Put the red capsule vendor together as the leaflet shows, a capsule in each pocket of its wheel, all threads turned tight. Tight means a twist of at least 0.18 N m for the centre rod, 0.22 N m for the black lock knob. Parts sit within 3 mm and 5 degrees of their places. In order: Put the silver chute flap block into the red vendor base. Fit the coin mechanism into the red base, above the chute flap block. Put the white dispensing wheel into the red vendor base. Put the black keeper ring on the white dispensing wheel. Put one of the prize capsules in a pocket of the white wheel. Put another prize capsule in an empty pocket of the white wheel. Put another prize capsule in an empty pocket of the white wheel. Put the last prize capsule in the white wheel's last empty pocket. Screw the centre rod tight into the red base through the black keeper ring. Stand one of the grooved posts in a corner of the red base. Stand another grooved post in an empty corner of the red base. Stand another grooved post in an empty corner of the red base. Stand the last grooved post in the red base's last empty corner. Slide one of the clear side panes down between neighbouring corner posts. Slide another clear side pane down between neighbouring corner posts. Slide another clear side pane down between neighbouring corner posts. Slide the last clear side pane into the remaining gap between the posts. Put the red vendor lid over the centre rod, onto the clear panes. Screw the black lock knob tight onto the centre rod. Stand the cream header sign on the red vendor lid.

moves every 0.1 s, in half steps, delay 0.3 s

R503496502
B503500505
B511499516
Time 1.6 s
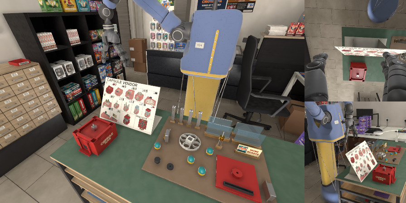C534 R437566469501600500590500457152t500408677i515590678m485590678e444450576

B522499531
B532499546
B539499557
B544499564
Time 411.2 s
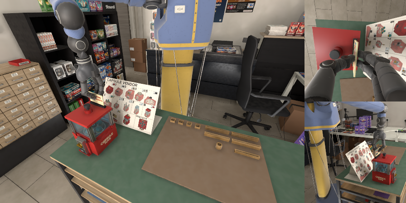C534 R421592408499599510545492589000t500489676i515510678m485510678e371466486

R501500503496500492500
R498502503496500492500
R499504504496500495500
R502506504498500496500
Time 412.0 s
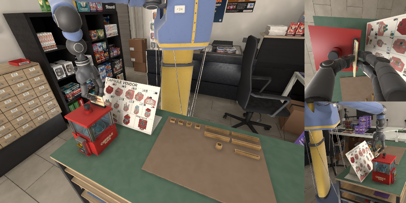C534 R421594408504600508545491589000t500489676i515510677m485510678e370469490

hold
hold
hold
hold
hold
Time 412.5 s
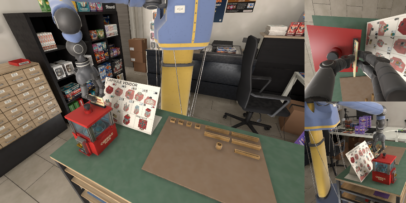C534 R421595408504600508545491589000t500489676i515510677m485510678e369469490

Rt500527485m500477489
Rt500513494i500489495m500489495
Rt500499500i500500501m500500501
Rt500498500i500502500m500501500
Rt500498500i500503500m500503500
Rt500497499i500504499m500504499
Rt500492500i500508500m500509500
Rm500508500
hold
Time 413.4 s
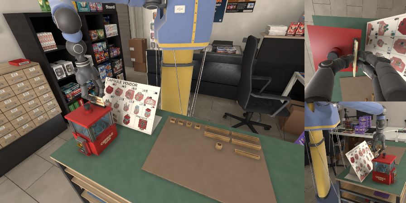C534 R421595408504600508545491589004t500486676i515512678m485512678e369469490

hold
hold
R503480502
R503454502
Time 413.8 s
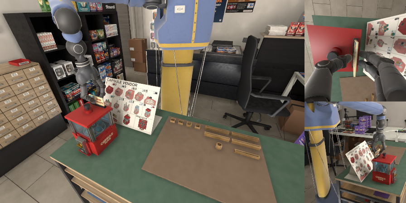C534 R421595408504600508545491589019t500479676i515519678m485520678e369469490

R509436504
R517430504
R531434501
R546444500t500499500i500501500m500501500e511476481
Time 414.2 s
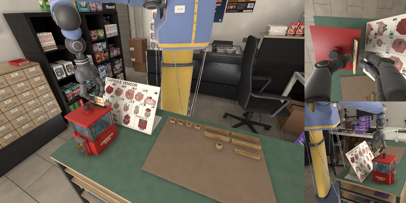C534 R421591408504600507545492589020t500478676i515520678m485521678e369468492

R562460501t500492500i500508500m500507500
R574474501e521478461
R577486504m500506500e523472458
R573492503e526472457
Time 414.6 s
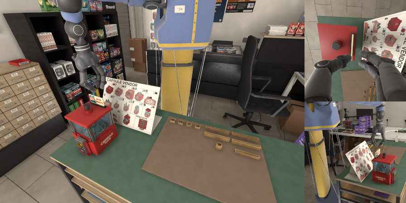C534 R427578408504600507545492589020t500478676i515520678m485521678e369464491

R564494502
R550496505
R534496503
R521498502
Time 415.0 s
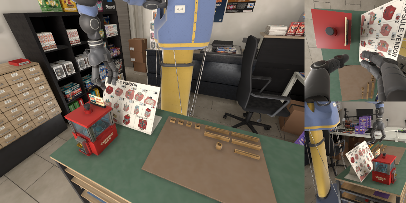C534 R443574408503600507545492589035t500470676i515528678m485528678e375457482

R513498502
hold
hold
R503496502
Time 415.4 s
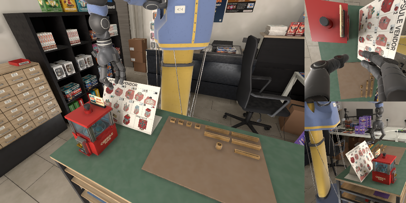C534 R450574408504600508545492589035t500470676i515528678m485528678e377456477

hold
hold
hold
hold
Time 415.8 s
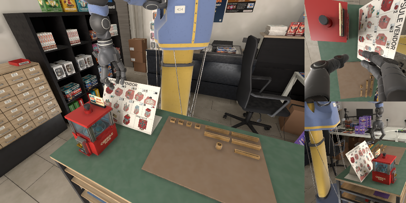C534 R451574408504600508545491589035t500470676i515528678m485528678e377456477

hold
hold
hold
hold
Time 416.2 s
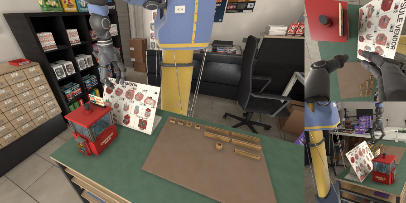C534 R451574408504600508545491589035t500470676i515528678m485528678e377456477

done
